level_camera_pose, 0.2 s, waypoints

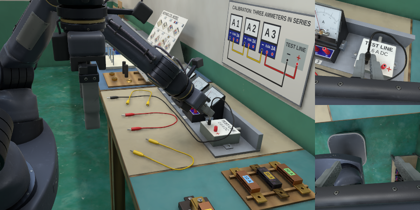R -105 196 440, 0 100 0, 28 0 -96, 110. L 168 384 831, 66 66 36, 48 0 -88, 10. Base. Camera 479, 1 40 91, 100 -3 0
R474549360500600500528500404110 L542596458566566536548500412010 B500500500

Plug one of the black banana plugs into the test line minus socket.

L542598458565567535548500412001
